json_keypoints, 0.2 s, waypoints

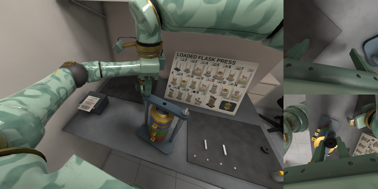R 396 120 291, 1 -1 -100, 92 39 0, 31. L 542 193 63, 0 2 -100, -83 -55 -1, 110. Base. Camera 133 32 537, 64 27 -72, 39 -92 0
{"right": {"points": [395.3, 121.5, 411.2, 372.7, 110.3, 291.1, 419.6, 130.3, 291.2]}, "left": {"points": [541.5, 190.6, 183.2, 487.8, 157.0, 62.3, 596.1, 228.8, 64.1]}, "base": [0.0, 0.0, 0.000]}

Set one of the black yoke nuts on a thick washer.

{"right": {"points": [394.8, 121.2, 394.8, 376.8, 111.9, 274.8, 414.6, 127.9, 274.9]}, "left": {"points": [541.7, 191.2, 183.1, 487.9, 157.0, 62.5, 596.3, 228.6, 63.8]}, "base": [0.0, -0.2, 0.000]}
